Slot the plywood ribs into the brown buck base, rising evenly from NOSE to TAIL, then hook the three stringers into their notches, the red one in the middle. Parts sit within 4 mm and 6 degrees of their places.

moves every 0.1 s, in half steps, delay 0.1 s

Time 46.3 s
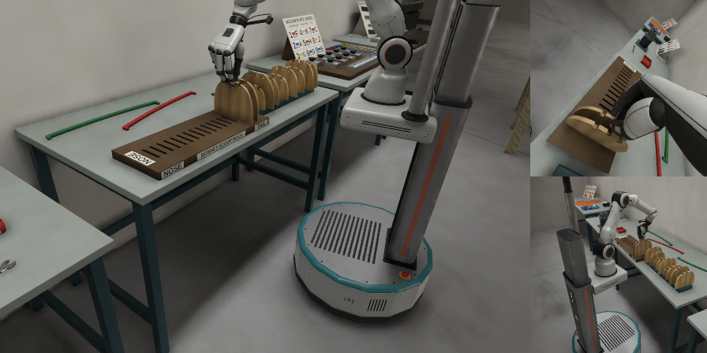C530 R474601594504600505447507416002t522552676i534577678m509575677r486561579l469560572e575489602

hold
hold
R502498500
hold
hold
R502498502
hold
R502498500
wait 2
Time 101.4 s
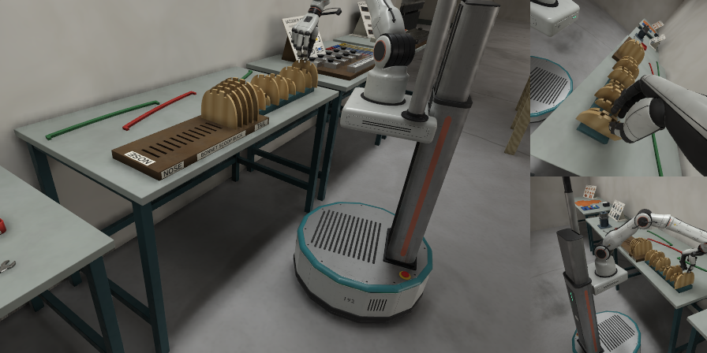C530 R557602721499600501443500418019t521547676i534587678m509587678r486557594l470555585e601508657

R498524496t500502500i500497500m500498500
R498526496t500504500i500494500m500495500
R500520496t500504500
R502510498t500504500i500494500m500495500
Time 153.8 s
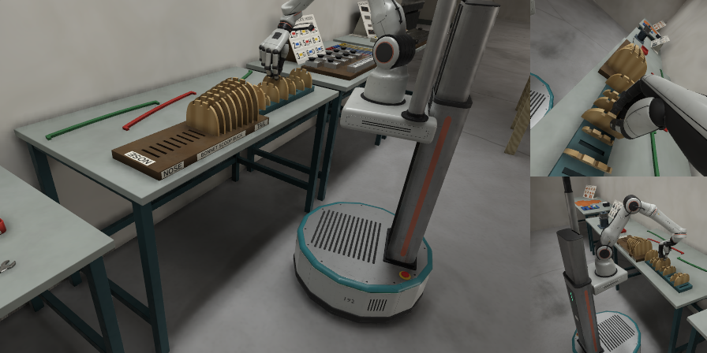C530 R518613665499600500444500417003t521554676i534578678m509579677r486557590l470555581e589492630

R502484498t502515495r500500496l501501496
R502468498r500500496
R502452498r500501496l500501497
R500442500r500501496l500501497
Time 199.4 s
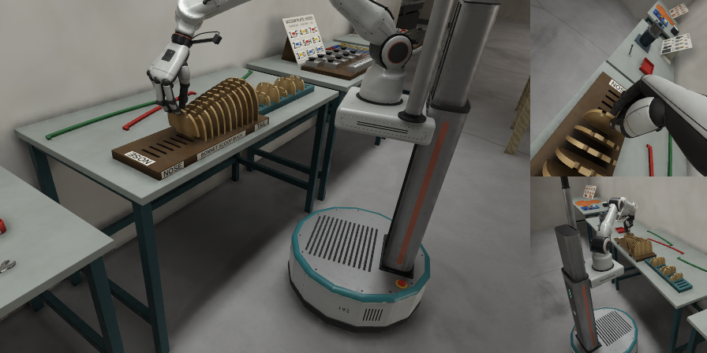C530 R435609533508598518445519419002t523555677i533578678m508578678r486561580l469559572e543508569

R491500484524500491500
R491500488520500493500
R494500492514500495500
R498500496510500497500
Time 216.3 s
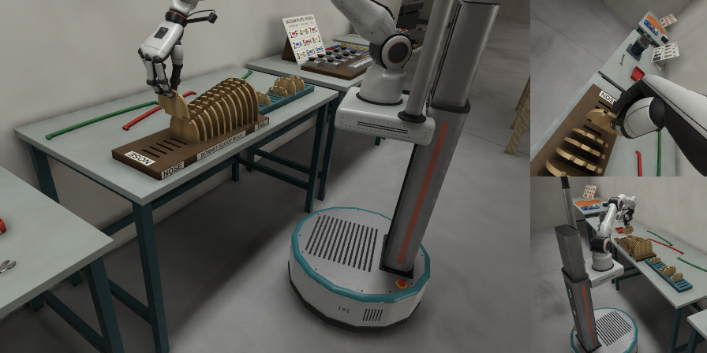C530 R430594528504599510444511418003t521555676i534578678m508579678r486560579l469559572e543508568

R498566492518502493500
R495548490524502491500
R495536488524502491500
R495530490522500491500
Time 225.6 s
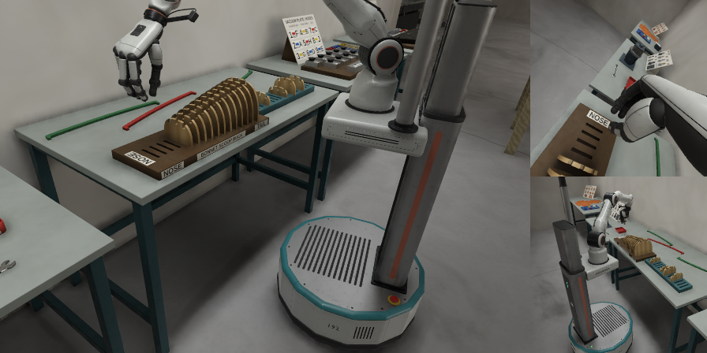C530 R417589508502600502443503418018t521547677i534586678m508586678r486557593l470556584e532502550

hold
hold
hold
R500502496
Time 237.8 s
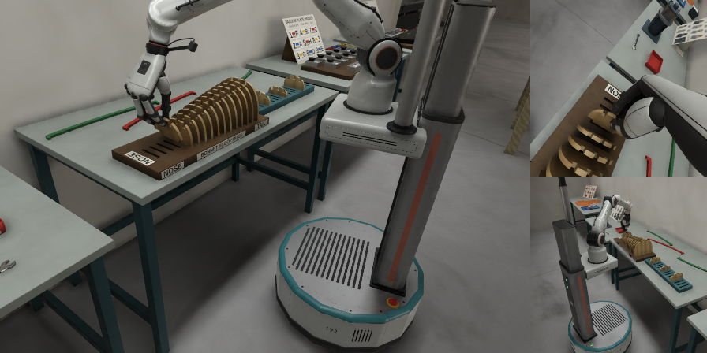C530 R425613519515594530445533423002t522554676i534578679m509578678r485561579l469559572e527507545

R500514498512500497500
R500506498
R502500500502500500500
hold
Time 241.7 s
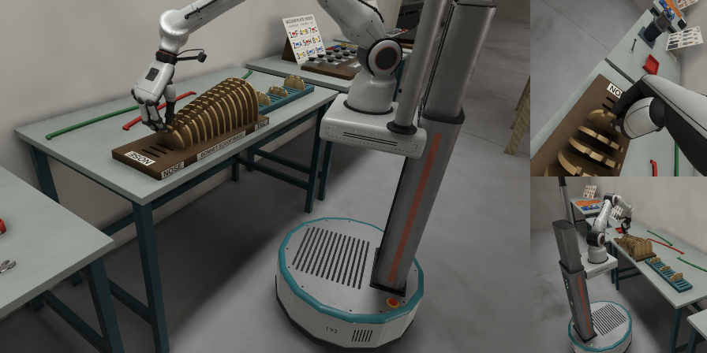C530 R427619521507598519444520420002t521554676i534578678m509578678r485561579l469559572e529504548

R513498511486500507500
R513502511484500503500
R511504511486498501500
R507506512488498499500
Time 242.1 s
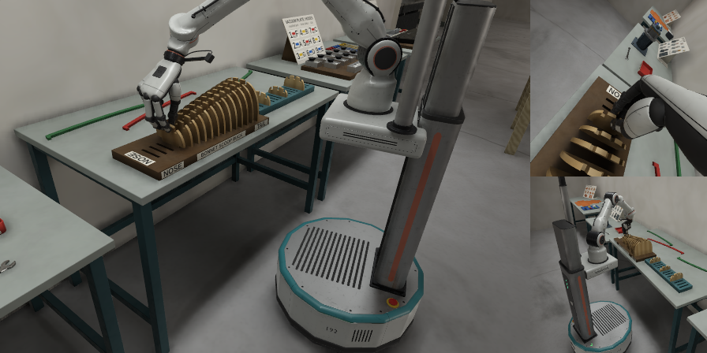C530 R428619523503600509443509418002t521554676i533578678m509578677r485561579l469559572e531501551

R505508512488498499500
R505510512490498499500t504515496i499491497
R503510512492500498500
R502508506
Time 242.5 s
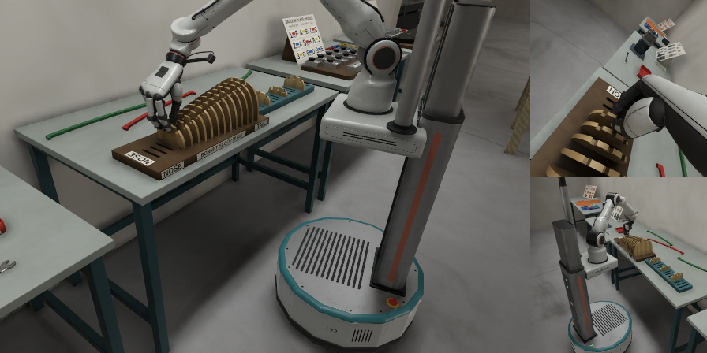C530 R428621525503600501444502417002t522554677i535578679m509578677r485561579l469559572e530502555

R504508504
R504504502500500498500
hold
hold
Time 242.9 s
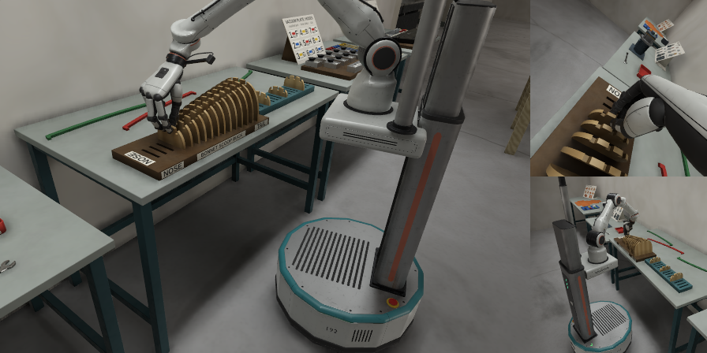C530 R428621526504600501444503417002t522554677i535578679m509578677r485561579l469559572e529503556

R502498502500500500500
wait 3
Rt502510497i498493498m499495498
Rt501503499i499498499m500499499
Rt500499500i500501500m500501500
Rt500499500i500502500m500502500
Rt500498500i500502500m500502500
Rt500498500i500502500m500502500r501500500l499500500
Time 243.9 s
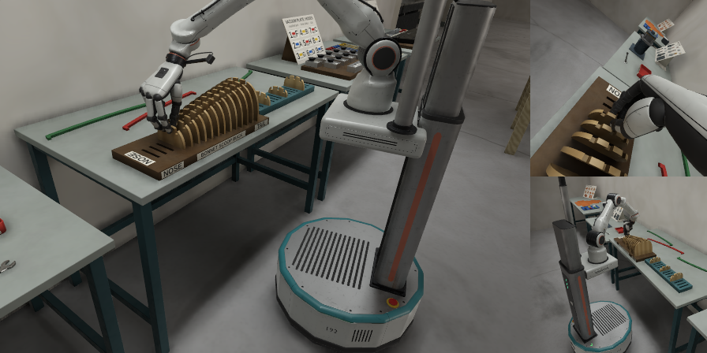C530 R428621526504600501444503417006t522552677i535579679m509580678r485561579l469559572e529503556

Rt500496500i500503500m500503500
Rm500502500
Rt501498500
hold
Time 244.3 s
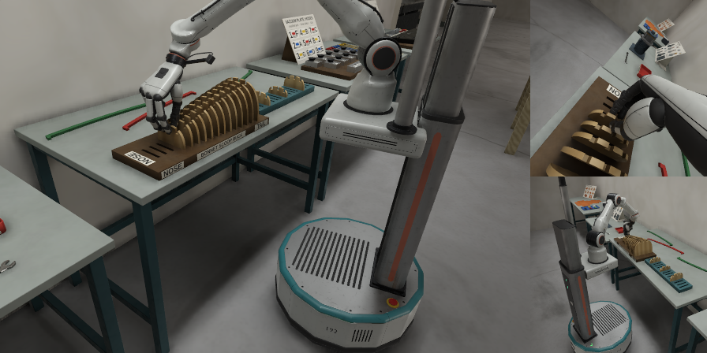C530 R428622526504600501444503417012t522549677i535582679m509582678r486561579l467559572e529503556

Rr499500500l501500500
R502498500
R504498498
R502490498
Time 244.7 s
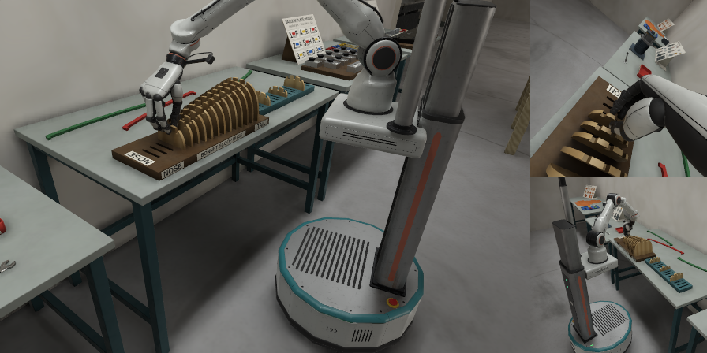C530 R428622526504600501444503417013t522548677i535583679m509583678r486561579l468559572e529503556

R502478500t500498500i500504500m500503500r500499502l501500502
R504462504m500504500l501500504
R511450513t499498499i499503499r500497509l501498505
R522444531r500498506l501497508
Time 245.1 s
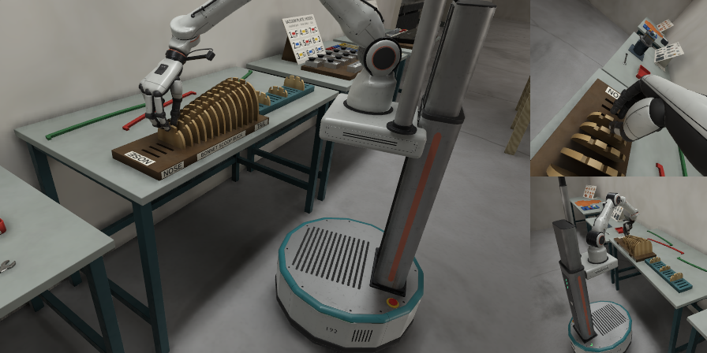C530 R428617526504600501444503417017t522547677i535586679m509585678r486560581l468559574e531501555

R535450550t499500500l501498504
R548458567r500500503l501500502
R557464581l501500502
R561470587r500500503
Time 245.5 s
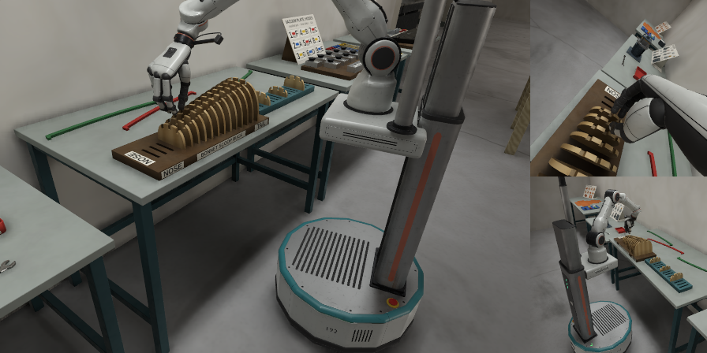C530 R435607536503600501444502417019t521546677i534587678m509587678r486558588l469557580e539494559

R561472587r500500503l500500502
R559474587r500500503l500500502
R561476589502498498500l500500502
R561478587r500499502
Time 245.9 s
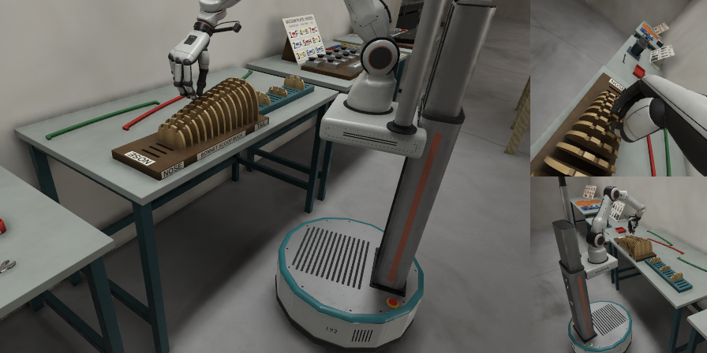C530 R447600555502600500444501417019t521547677i534587678m509587678r486558592l469556582e549487566

R561476589l501499501
R559478589500500498500l501499501
R561478589
R563480589
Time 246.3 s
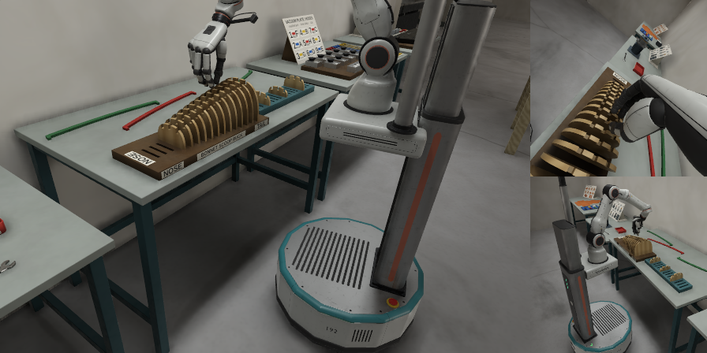C530 R460595574501600500444501417019t521547677i534587678m509587678r486557594l470556584e558483571

R561480589
R561486589
R561490589
R561496587502500498500
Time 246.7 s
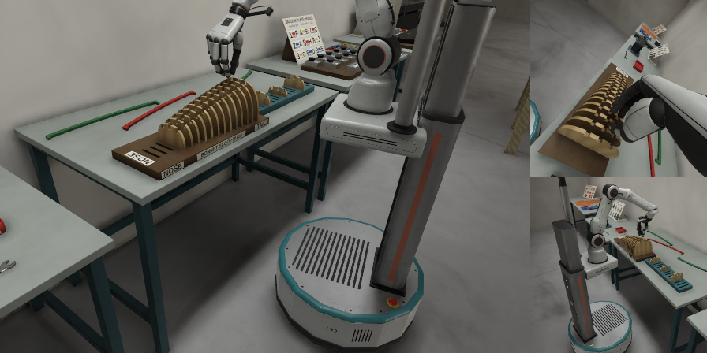C530 R473591594501600500444501417019t521547677i534587678m509587678r486557594l470555585e564481575

R559502587
R559510589
R561516589
R559518587
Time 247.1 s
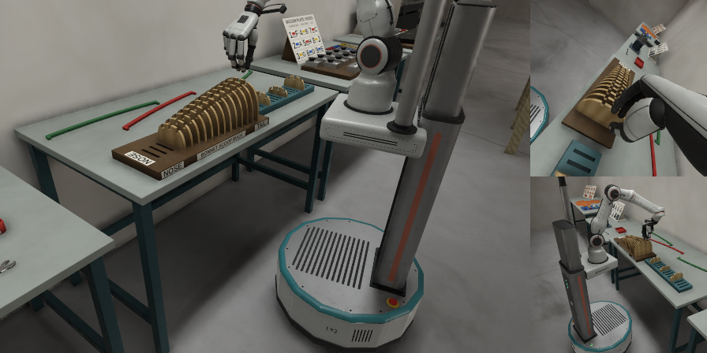C530 R487592616501600500444501417019t521547677i534587678m509587678r486557594l470555585e568482584

R561518589
R561520589502500500500
R561520587
R561520589
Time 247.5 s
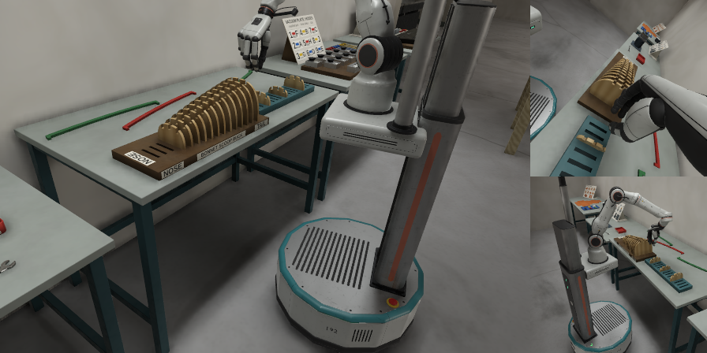C530 R500596636500600500444500417019t521547677i534587678m509587678r486557594l470555585e569486593

R561520589
R559520585
R559520587
R559520587502498500500
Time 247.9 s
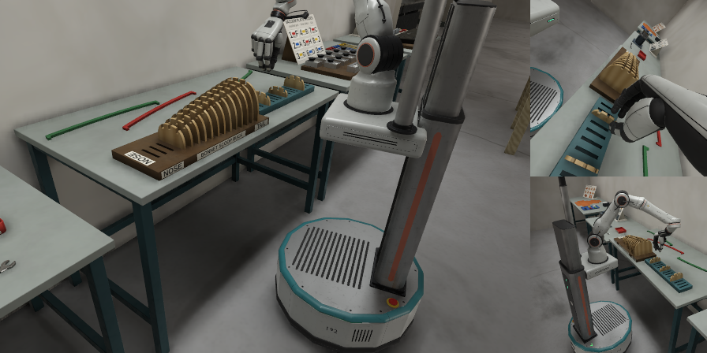C530 R511600653500600500444500417019t521547677i534587678m509587678r486557594l470555585e570490602

R559520585
R559520587
R557520585
R559520587
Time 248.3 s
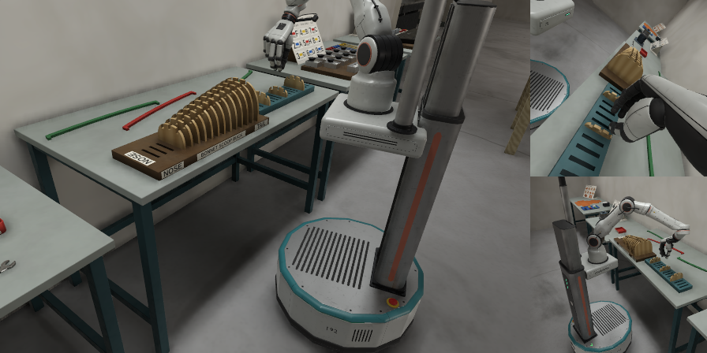C530 R524605672499600500445500417019t521547677i534587678m509587678r486557594l470555585e573500615

R559520587
R557522583502500500500
R552524577
R544528564
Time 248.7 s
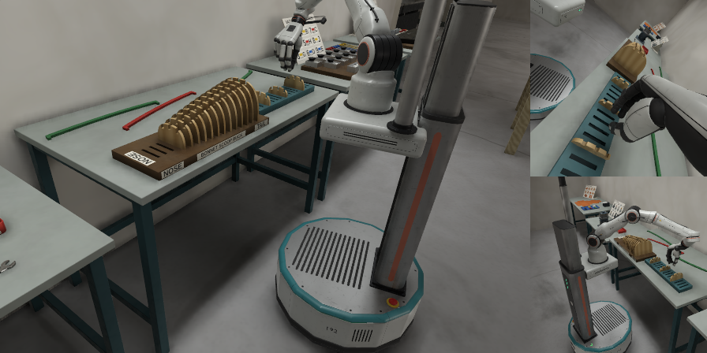C530 R536609692499600500445499417019t521547677i534587678m509587678r486557594l470555585e577514627

R533532548
R518530527
R507526512
R500516502
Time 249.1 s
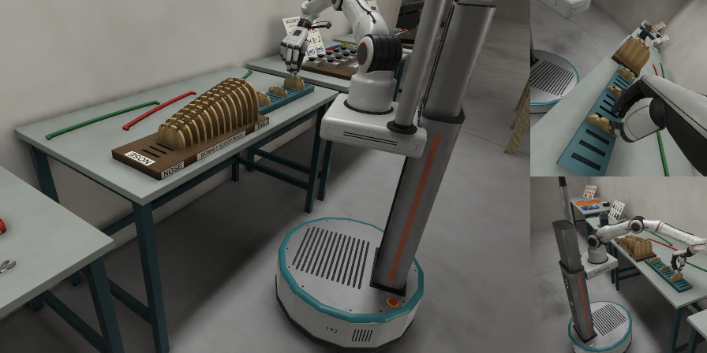C530 R544616703499600500445499417019t521547677i534587678m509587678r486557594l470555585e579527635

hold
R500498498
hold
hold
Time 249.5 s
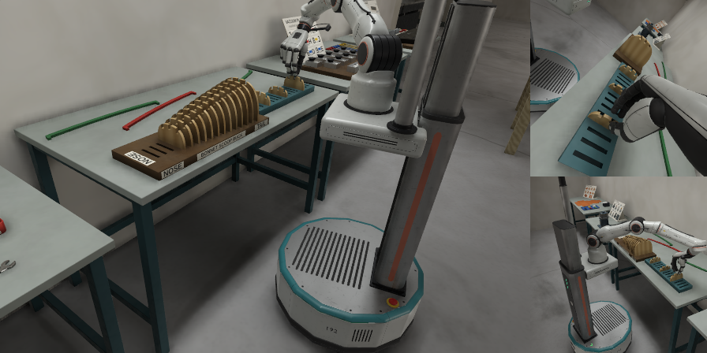C530 R544618703500600501445500417019t521547677i534587678m509587678r486557594l470555585e579528636

hold
hold
hold
R500498496
R500498494
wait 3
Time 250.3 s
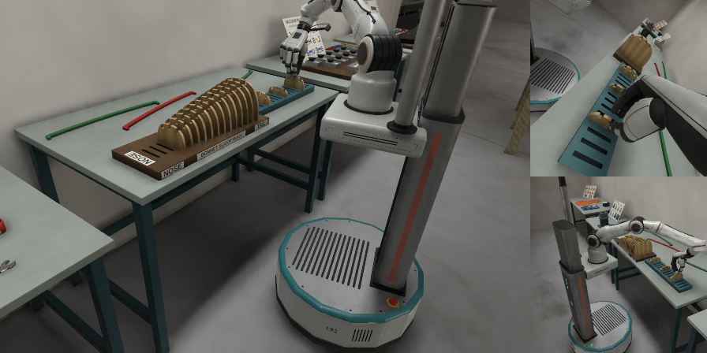C530 R543618703500600501445500417019t521547677i534587678m509587678r486557594l470555585e579527635

R500512496500502500500
R500524496t500503500i500498500m500498500
R500526496498502502500t500505500i500496500m500495500
R500520496t500505500i500496500
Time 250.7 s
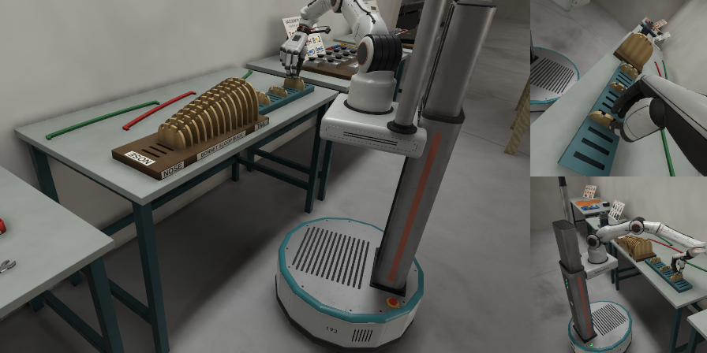C530 R543622703499600500444500417016t521548677i534586678m509586678r486557594l470555585e579528636

R502510498t500505500i500496500m500495500
R502500498502500500500t500505500i500496500m500495500
Rt500505500i500495500m500495500
Rt500500499i500495500m499500500
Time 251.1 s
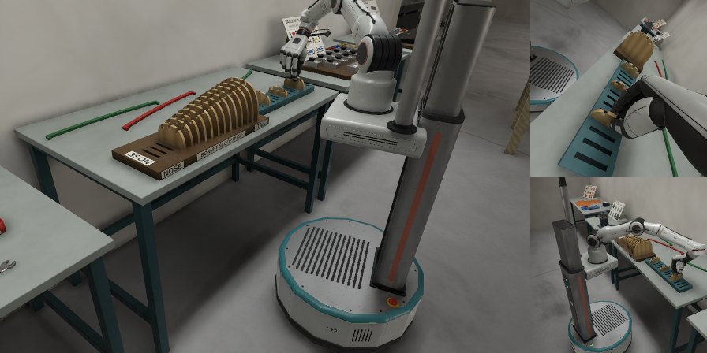C530 R543624703499600500443499418006t521553677i534581678m509580678r486557594l470555585e579530636

Rt500504499i500499500m499498499
Rt501510497i499498499m499496498r500501498l500500498
Rt502516495i498496498m500493497r500500496l501500496
R500492498t502517494i498493497m500492496r500500496l501501496
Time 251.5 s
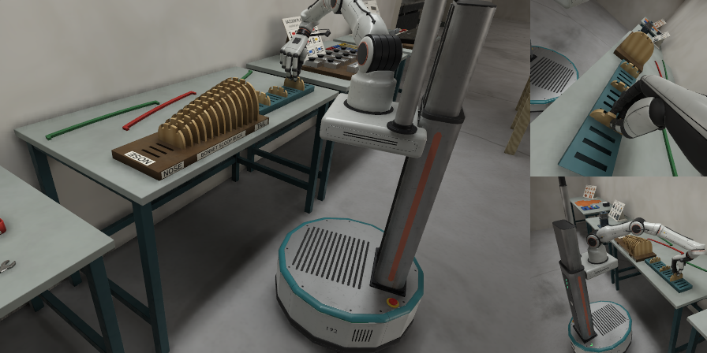C530 R543624703499600500443500418003t521555677i534580678m509579678r486557592l470555583e579529636

R500486498r500500496l501501496
R500476498t501515495r500500496l501501496
R502468498m499492497r500501496
R502456496r500501496l500501497
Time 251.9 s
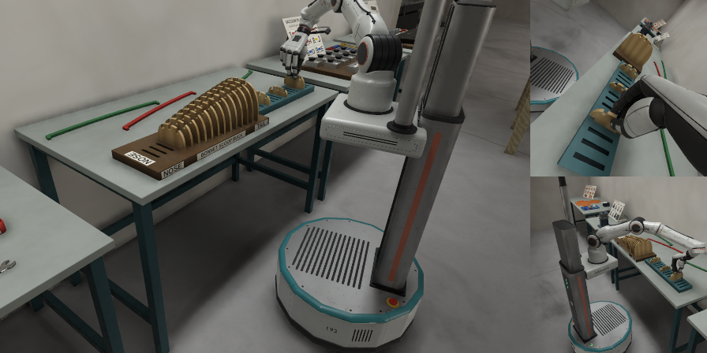C530 R543619703499600500444500417003t521555676i533580678m509579678r486557587l470557578e579528635

R500448494r500501496l500501497
R489450483
R480456467r499501496l500501497
R467458446
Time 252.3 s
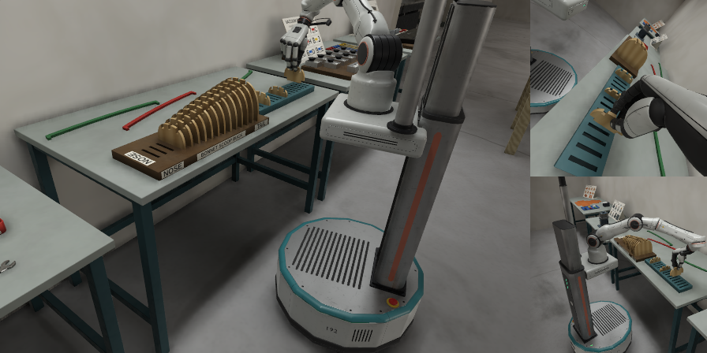C530 R542610700499600501443500418003t521555676i533579678m509579678r486558583l470558575e579523633

R456462430
R447464419500500498500r500502498l500501499
R445464413
R445464413
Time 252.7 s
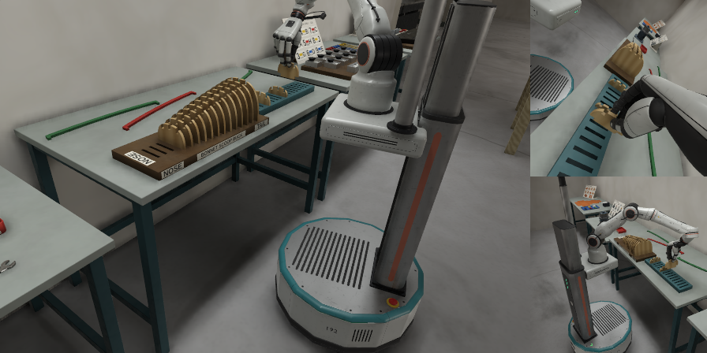C530 R531602685500600501443501418002t521555676i533579678m509579678r486559580l469559573e576507622

R447466415
R445466411500500502500
R445466413
R443466411
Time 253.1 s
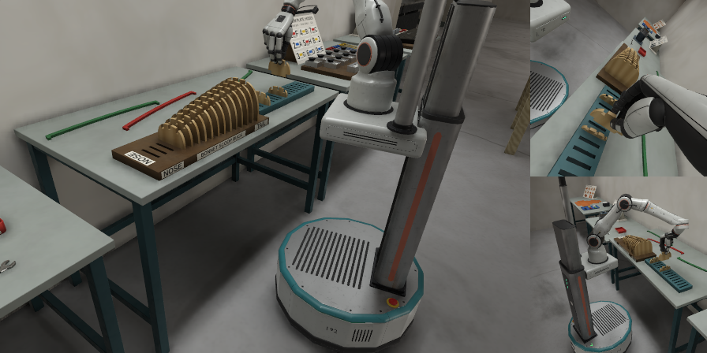C530 R518594664500600503443502418002t521555676i533579678m509579678r486560580l469559572e573492605

R443468415
R443466415498500500500
R445466413
R443466413
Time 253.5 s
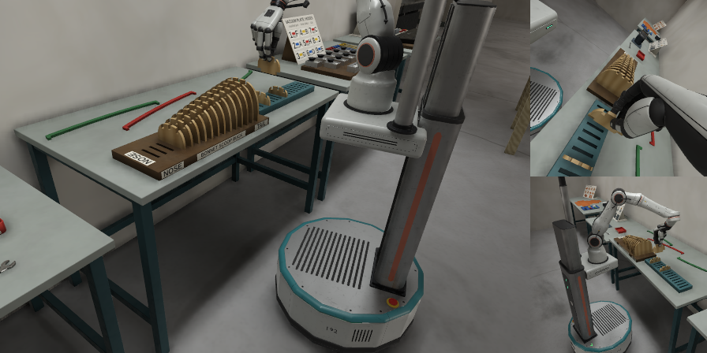C530 R506587645501600503443503418002t521555676i533579678m509579678r486560580l469559572e572484592

R443466413
R443466413500500502500
R445466413
R445466415
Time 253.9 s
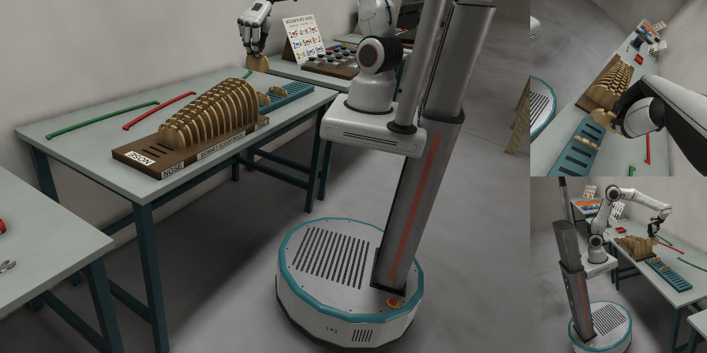C530 R495581628501600504443504418002t521555676i533579678m509579678r486560580l469559572e572481584

R443466415498500500500t500514495i499492497r499501500
R441472413
R443480413
R443490413500500502500
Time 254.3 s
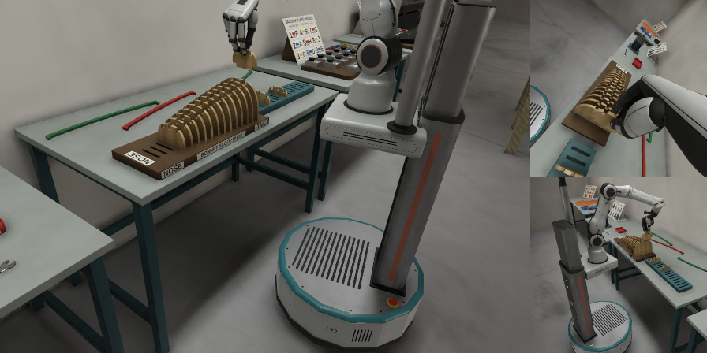C530 R481575606502600504444504418002t521555676i534579678m509578678r485561580l469559572e572478574

R443498413
R441508411
R441516411
R443520413
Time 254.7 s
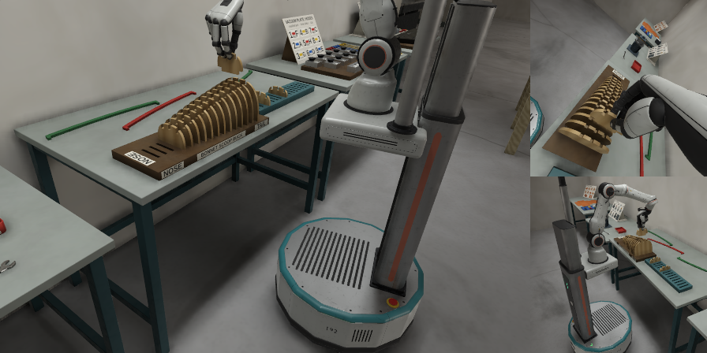C530 R469576589502600505444505418002t521555676i534579678m509578678r485561580l469559572e570478570

R443518415500500502500
R443520413
R443520413
R443520413
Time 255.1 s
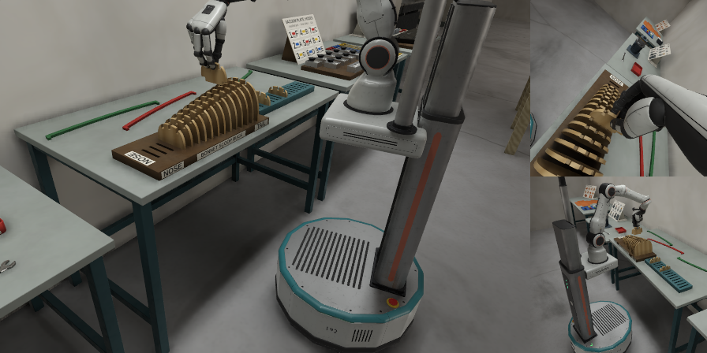C530 R457581569503600505444506418002t521555676i534579678m509578678r485561580l469559572e563480567

R443520415
R441522413500500502500
R443522415
R443524415
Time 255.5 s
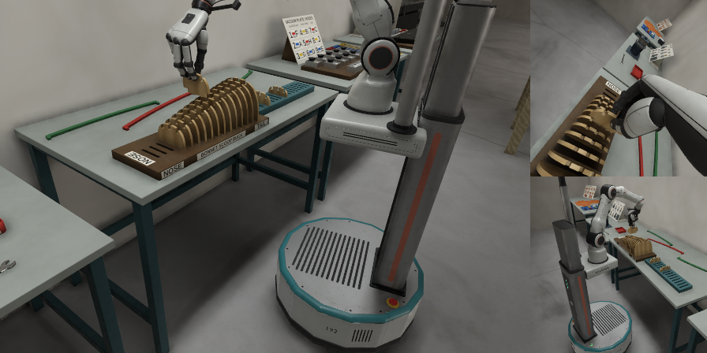C530 R444586550504600506444507417002t521555676i534579678m509578678r485561580l469559572e554484562

R443524417
R443526415
R445528417500500504500
R448530423500500502500
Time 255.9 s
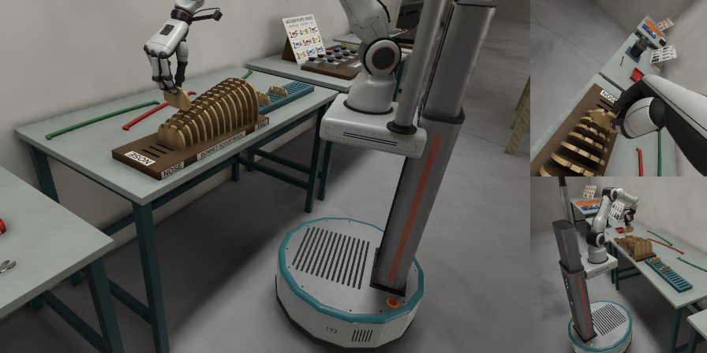C530 R432592531504600506444507417002t521555676i534579678m509578678r485561580l469559572e543490557

R454534430502500502500
R465540450504500502500
R478544467504500500500
R489552483510500497500
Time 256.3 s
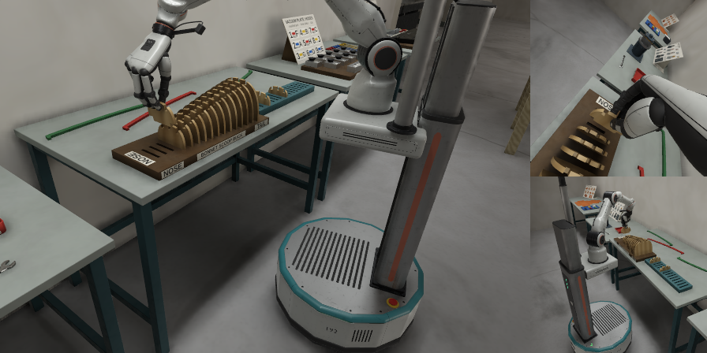C530 R423601518505599510444511418002t521555676i534579678m509578678r485561580l469559572e533499550

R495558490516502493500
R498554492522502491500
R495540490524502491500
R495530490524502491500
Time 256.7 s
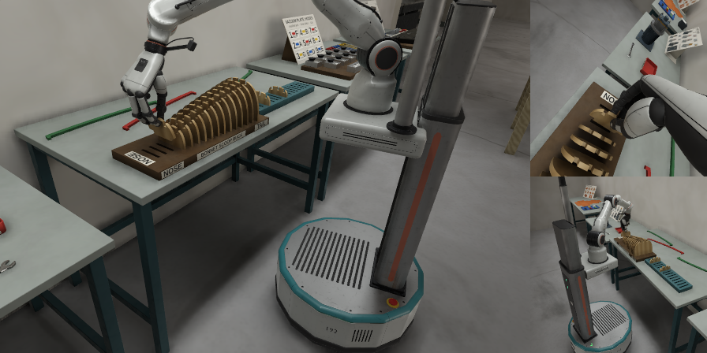C530 R422612516512597522445525420002t521555676i534579678m509578678r485561580l469559572e526507546

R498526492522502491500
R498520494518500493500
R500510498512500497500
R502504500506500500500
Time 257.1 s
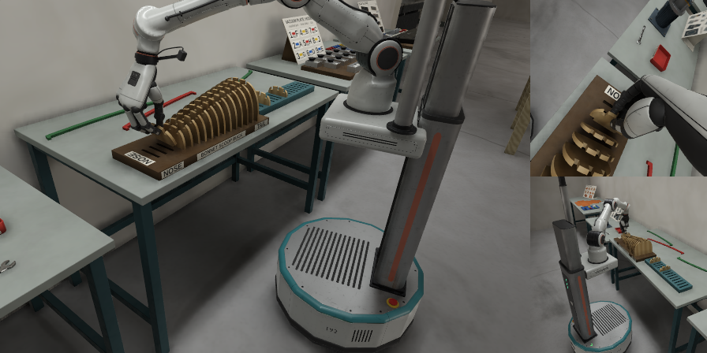C530 R421618514519591536446541426002t521555676i534579678m509578678r485561580l469559572e520517539

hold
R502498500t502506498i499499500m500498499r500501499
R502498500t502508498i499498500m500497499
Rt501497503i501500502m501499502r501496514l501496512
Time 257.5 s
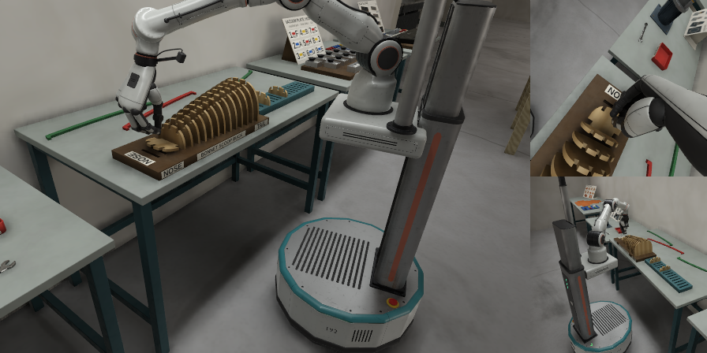C530 R421618514519591537446541426000t521562674i533575677m508575676r485561579l469559572e520518539

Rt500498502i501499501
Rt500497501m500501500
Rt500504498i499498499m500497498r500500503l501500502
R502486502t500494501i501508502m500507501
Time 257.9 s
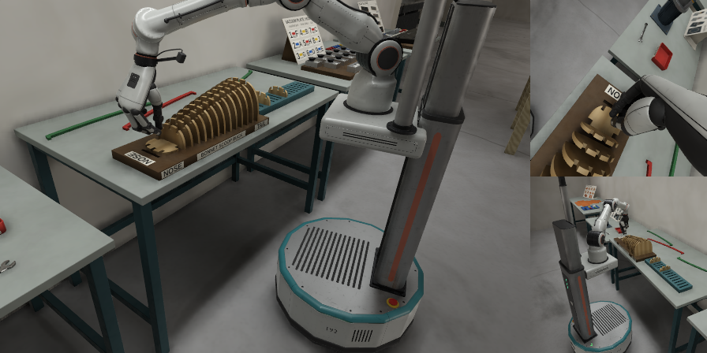C530 R421618514519591537446541426000t521559676i534575678m509575678r486557593l470555584e520518539

R502468502t499464505i503532505m501532505l501500500
R502448500t498437502i503556503m501561502l500500501
R504436500t501441499i501556498m499560498
R504424502t501461495i497539495
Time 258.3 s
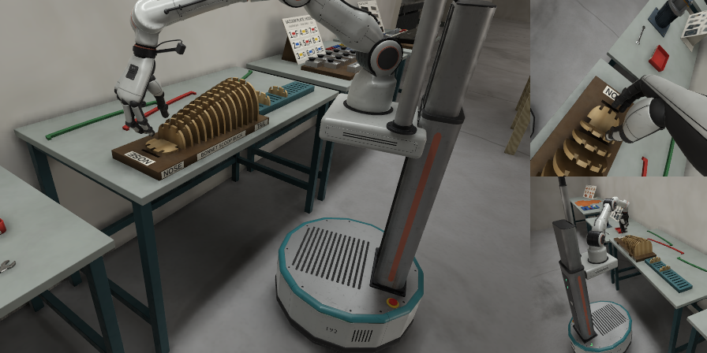C530 R421609514519591537446541426103t520505679i537628682m510630681r486557593l470555585e522514539

R502412502m499515497
R502412502
R502422502t500498500
R504434502
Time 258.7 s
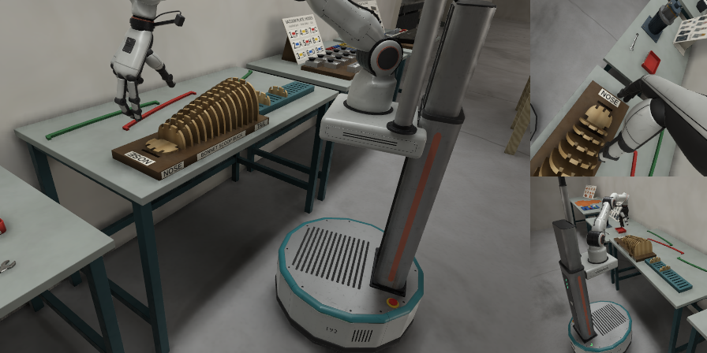C530 R421591514518591537446541426136t521488676i534645678m509645678r486557593l470555585e524511540

R504448502
R504468502
hold
R502498502
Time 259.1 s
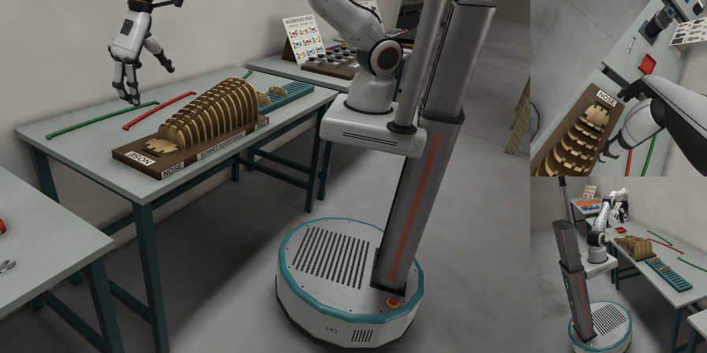C530 R421583514518591537446541426136t521488676i534645678m509645678r486557593l470555585e525511540

hold
hold
R504498500
R504498496498500500500
R505498490494498500500
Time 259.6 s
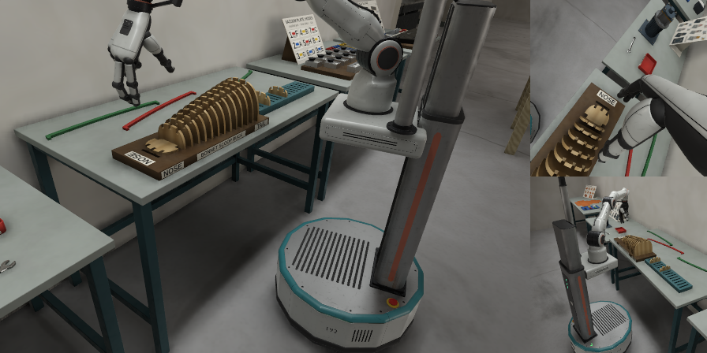C530 R421583514519591537446541426136t521488676i534645678m509645678r486557593l470555585e524511540

R505496484490498501500
R507494478488498503500
R506494472484496503500
R508490465480496503500
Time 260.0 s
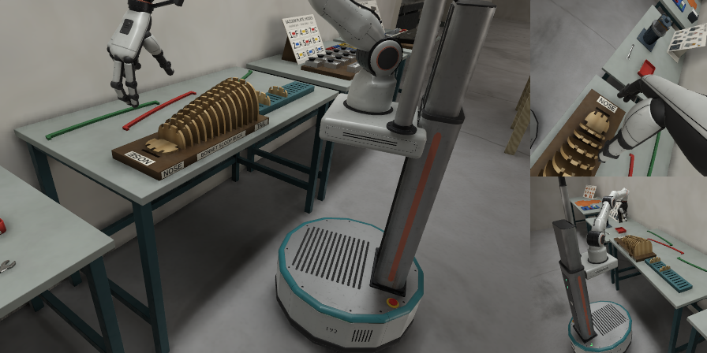C530 R422583509517594530448535422136t521488676i534645678m509645678r486557593l470555585e525510540

R506488462478498505500
R508486458474498505500
R507482454470498506500
R505476454470500508500
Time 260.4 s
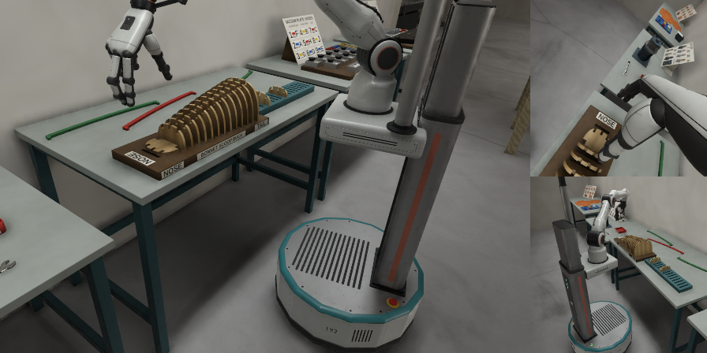C530 R423581499514598514449519416136t521488676i534645678m509645678r486557593l470555585e528506541

R503470452468502510500
R501466454467504512500
R498462458465508512500
R494458464465512512500
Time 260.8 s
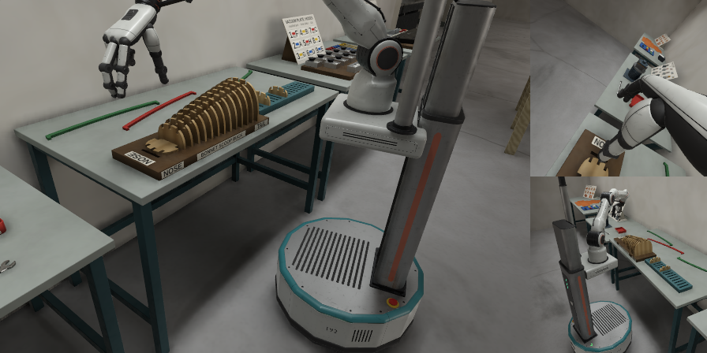C530 R422574486505599487446492416136t521488676i534645678m509645678r486557593l470555585e533499543

R492454470465516514500
R489454481467520514500
R486454493469524514500
R484458505473526514500
